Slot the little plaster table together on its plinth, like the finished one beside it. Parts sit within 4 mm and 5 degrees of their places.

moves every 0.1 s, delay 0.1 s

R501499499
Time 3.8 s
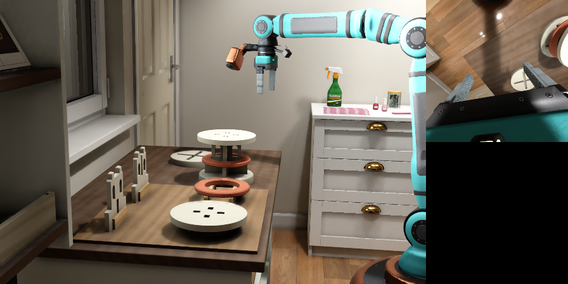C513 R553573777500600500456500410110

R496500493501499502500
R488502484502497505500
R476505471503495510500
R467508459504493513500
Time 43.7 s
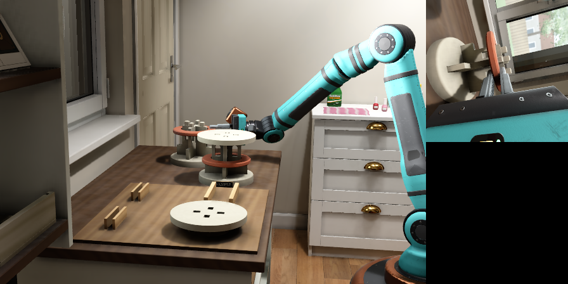C513 R502610774401500489500400500014

R501526499
R501519499
R501512499
R500505499
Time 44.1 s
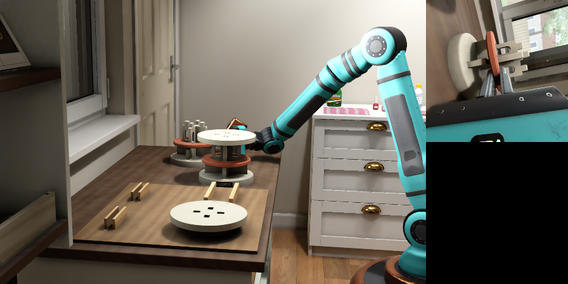C513 R502620774401500489500400500014

hold
hold
R500499499500500500514
hold
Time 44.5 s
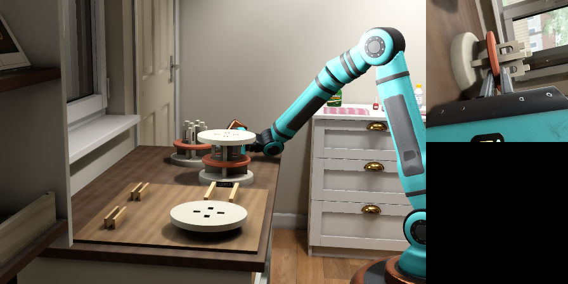C513 R502621774401500489500400500014

hold
hold
R503499500
R512499501
R523497501
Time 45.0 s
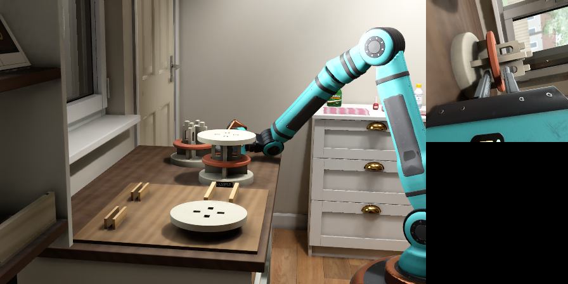C513 R502621774401500489500400500028

R530490498500499500500
R529481492501498499500
R518467481501496499500
R506455470501494499500
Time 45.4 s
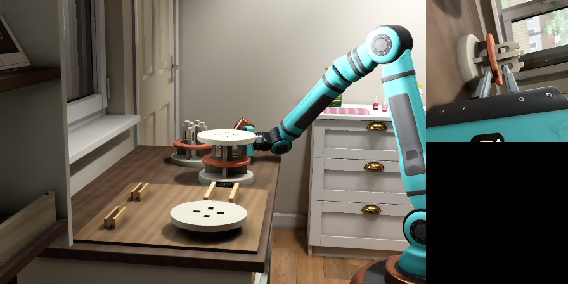C513 R510618774401500488500400500028

R499448461501493499500
R497446456501492498500
R499449452501492498500
R502452450501492498540
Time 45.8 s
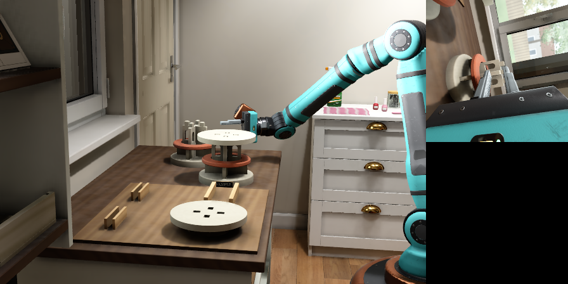C513 R511602762402502480498400499028

R504457446501491499540
R506461442501491499540
R508467439501491499540
R509472436501491498540
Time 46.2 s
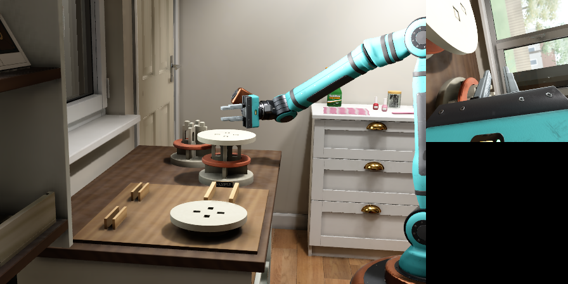C513 R512587744405504470496400498028

R511479435501491498525
R511484433501491498500
R512490432501491499500
R511494432501491499500
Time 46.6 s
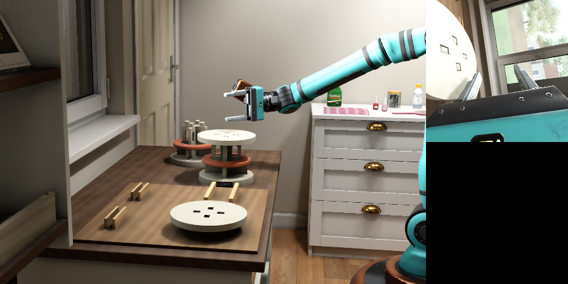C513 R515579721408507461494400496071

R511500432500491499500
R511504432500491498500
R510508432501491498500
R509512432501491498500
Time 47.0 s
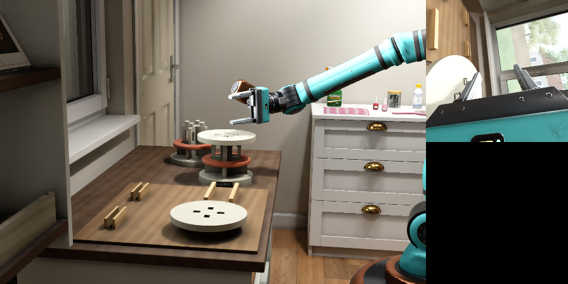C513 R518578697413509451493400495071

R508515433501492499500
R508518434501492499500
R507521435501492499500
R505523435501492499500
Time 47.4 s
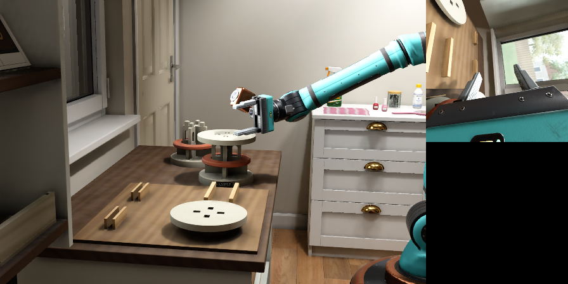C513 R521583673418511443492401493071

R504526436500492499500
R503528437500493498500
R502530438500493498500
R501531439501493499500
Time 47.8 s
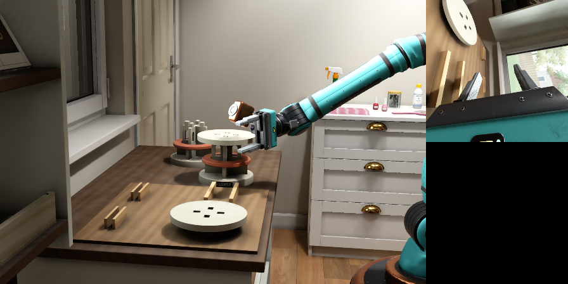C513 R522592651424512436491401491071

R500532440501493499500
R499533441501493499500
R499532443500494499500
R499531448500494499500
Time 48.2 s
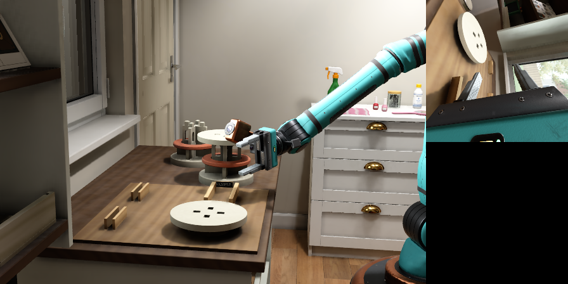C513 R522603630429514431490401490071

R499524459
R499517471500497499500
R500509484500498500500
hold
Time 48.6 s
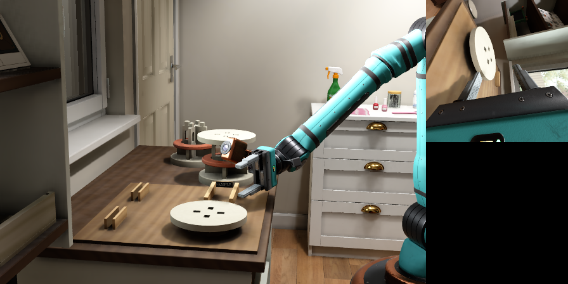C513 R521613614433515427490401489071

hold
hold
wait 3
R501498502
hold
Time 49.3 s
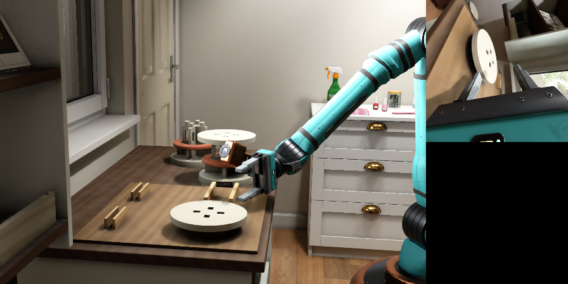C513 R521614612434515426490401489071

hold
R502499500
hold
hold
R500508499
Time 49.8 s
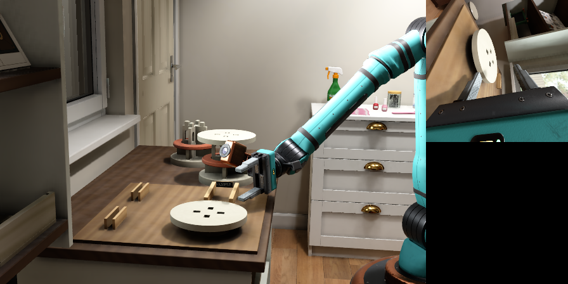C513 R521614612434515426490401489071

R497518497
R492524491
R487520486500500500500
R484512481
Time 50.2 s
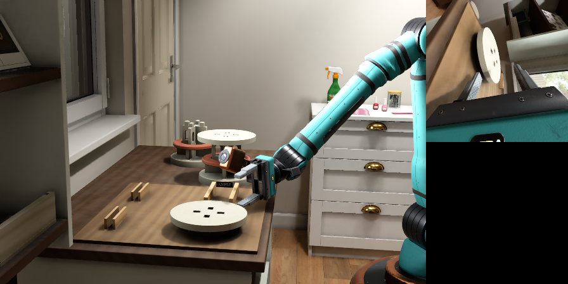C513 R520619611434515426490401489071

R482505479
R483500479
R486498483
R492498490
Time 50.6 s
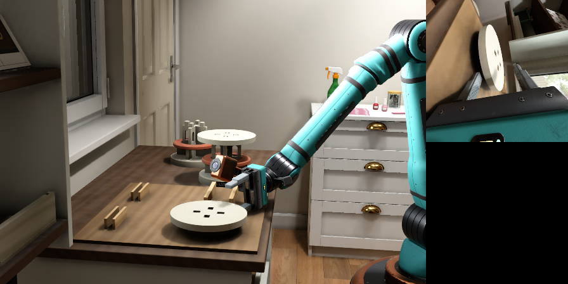C513 R513623604434516426490401489071

hold
R500498499
R501499500500500500460
R501499500500500500460
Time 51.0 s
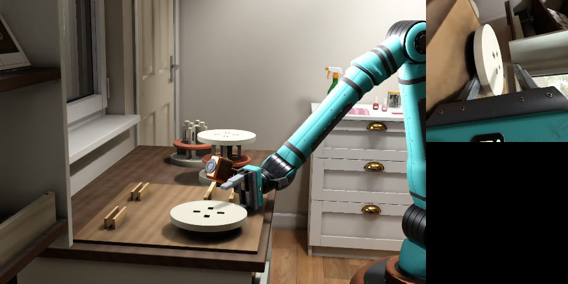C513 R511622601434515426490401489071

R501499500500500500460
R501498501500500500460
R501498500500500500472
hold
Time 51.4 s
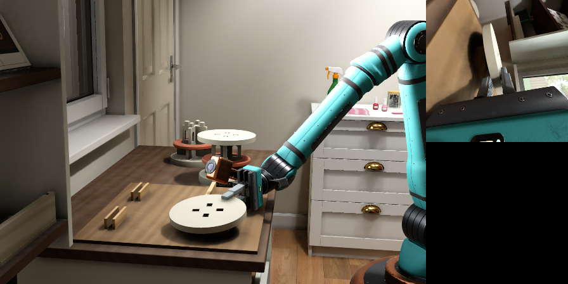C513 R511623601434516426490401489016

R501497501
R501487501
R501473502
R501456510
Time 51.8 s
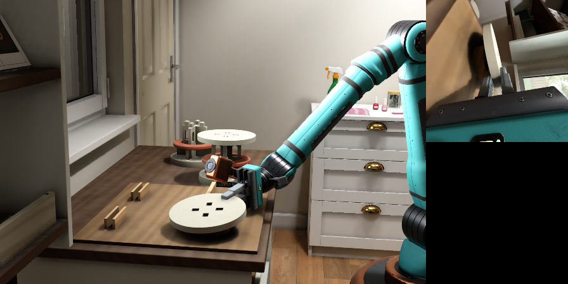C513 R511621601434517426489401488016

R500446520499501502500
R499446534498501502500
R498450545498502502500
R498455551498502502500
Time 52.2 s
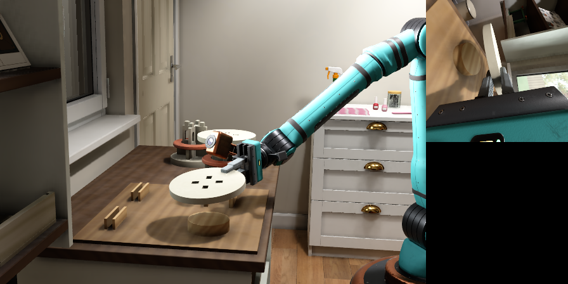C513 R511604609434516427489401488016

R497457554498502502500
R497461556498502502500
R497464559498502502500
R497469561498503502500
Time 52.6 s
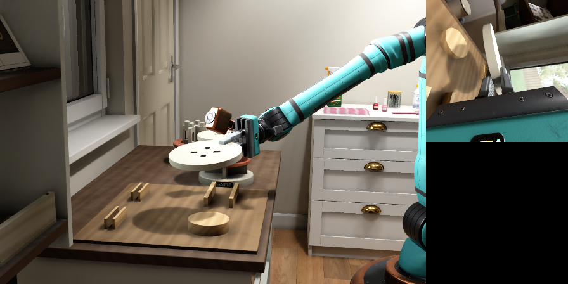C513 R509590628432514428490401490016

R497473563498503503500
R497477564
R496481566498502502500
R496483566498502502500
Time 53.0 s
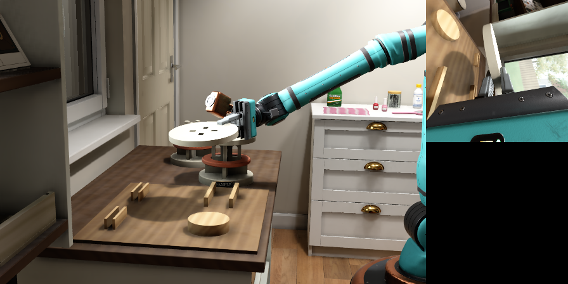C513 R508582650430512429492401491016

R496486567498503502500
R497488567498503502500
R496489567498503502500
R496490568498503502500
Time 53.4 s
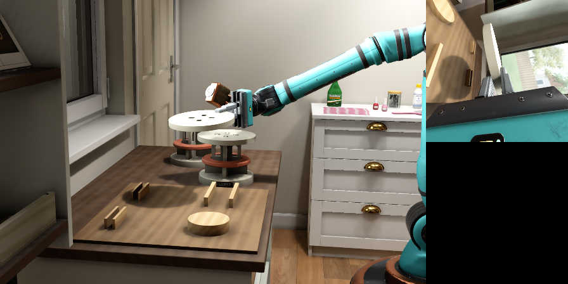C513 R507577674428510431493400493016

R496491567498503502500
R496491567
R496491567498502503500
R495492568498502503500
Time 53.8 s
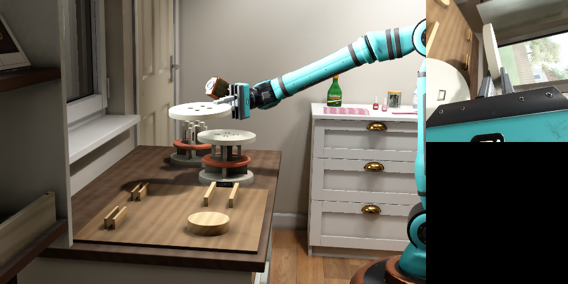C513 R506575697426508433494400495016

R495492568498503503500
R496494568498503502500
R496496567498503502500
R496498567498503502500
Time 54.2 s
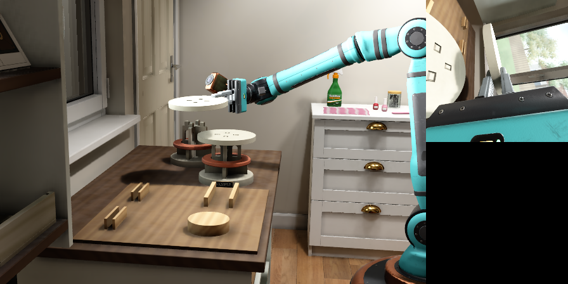C513 R504573721424506435496400496016

R495501567
R496505567498502502500
R496509566498502502500
R496515564498503503500
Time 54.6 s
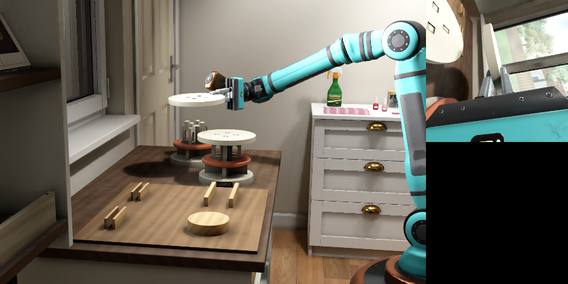C513 R503574745423504437497400498016

R496520562
R496526560499502502500
R497530557499502502500
R497531551498502502500
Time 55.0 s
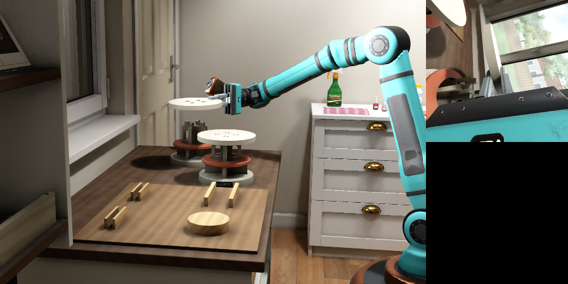C513 R501582768421502439499400499016

R498531542
R499528528499501501500
R499523514
R500514504
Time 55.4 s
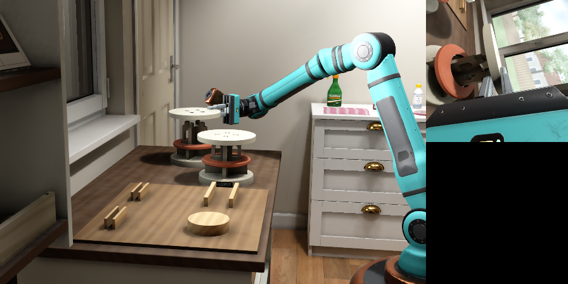C513 R501593782420500440500400500016

hold
hold
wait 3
R500498498
R500498497
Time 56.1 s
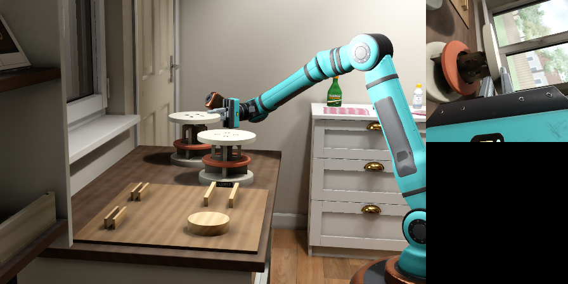C513 R500596782420500440499400500016

hold
hold
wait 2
R501499499
R502501499499500502500
